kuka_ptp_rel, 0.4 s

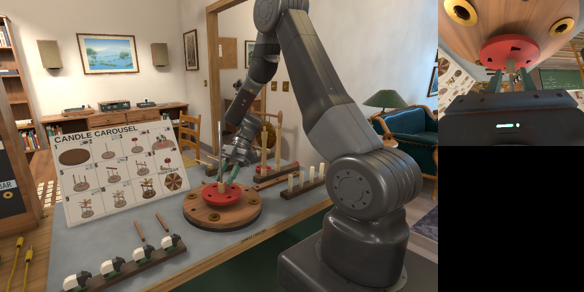R joints 4 45 89 43 70 46, 475 67 969, -19 66 -73, -96 -27 0, 38. Torso joints 531. Base. Camera -129 443 1319, 82 -49 -31, -53 -85 -4

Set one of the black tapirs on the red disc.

PTP_REL {A1 4.13, A2 -5.27, A3 4.20, A4 -1.58, A5 2.44, A6 -1.08}
